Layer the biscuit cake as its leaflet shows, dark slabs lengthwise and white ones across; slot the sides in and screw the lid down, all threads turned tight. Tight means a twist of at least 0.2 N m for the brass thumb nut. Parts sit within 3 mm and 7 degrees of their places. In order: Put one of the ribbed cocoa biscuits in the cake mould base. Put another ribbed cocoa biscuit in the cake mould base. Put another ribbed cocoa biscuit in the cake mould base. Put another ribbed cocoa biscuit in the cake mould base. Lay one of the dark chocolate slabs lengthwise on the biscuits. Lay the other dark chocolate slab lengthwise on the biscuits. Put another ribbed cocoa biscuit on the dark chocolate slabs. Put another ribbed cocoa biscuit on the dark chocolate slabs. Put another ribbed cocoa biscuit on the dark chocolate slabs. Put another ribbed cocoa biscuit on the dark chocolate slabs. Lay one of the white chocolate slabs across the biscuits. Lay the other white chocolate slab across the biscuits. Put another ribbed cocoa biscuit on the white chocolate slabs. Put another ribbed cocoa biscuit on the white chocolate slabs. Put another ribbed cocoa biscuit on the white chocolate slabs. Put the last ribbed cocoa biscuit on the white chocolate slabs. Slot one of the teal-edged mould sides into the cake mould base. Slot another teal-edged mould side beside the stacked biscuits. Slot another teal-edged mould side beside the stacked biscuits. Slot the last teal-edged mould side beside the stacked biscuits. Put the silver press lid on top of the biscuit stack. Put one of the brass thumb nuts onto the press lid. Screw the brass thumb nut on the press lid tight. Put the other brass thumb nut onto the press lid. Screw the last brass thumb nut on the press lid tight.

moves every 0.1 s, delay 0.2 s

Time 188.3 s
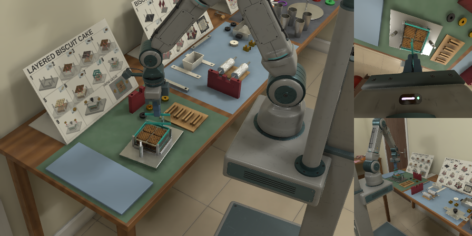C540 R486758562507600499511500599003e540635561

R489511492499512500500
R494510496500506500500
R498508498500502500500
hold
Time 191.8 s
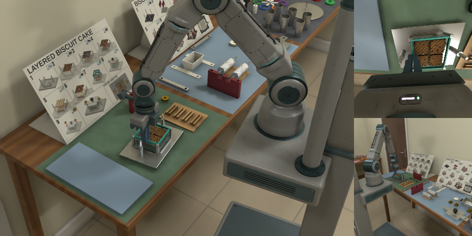C540 R476780554499600499544501590003e524647556

hold
hold
hold
R500499500
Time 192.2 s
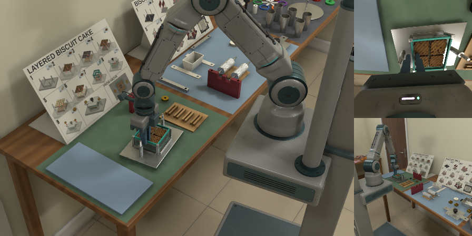C540 R476781554499600499544501590013e523647556

R500496500
R501491501
R506484506
R512478513500501500537
R521475525500502500500
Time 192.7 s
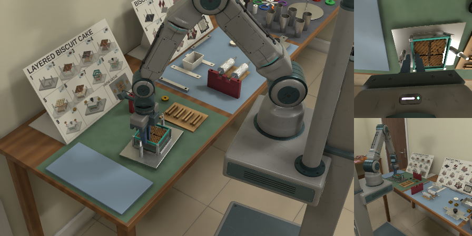C540 R476779554499600499544501590013e524646556

R530477536500503500500
R537481545500503500500
R539484548500503500500
R540487550
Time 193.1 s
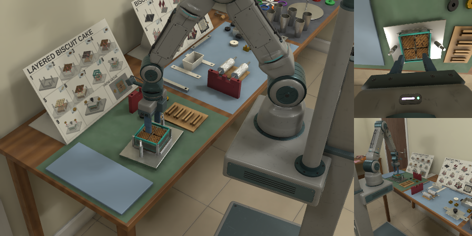C540 R484770563499600499547501588050e535639561

R540489551500502499500
R540491551501502499500
R539493551501502499500
R539495552
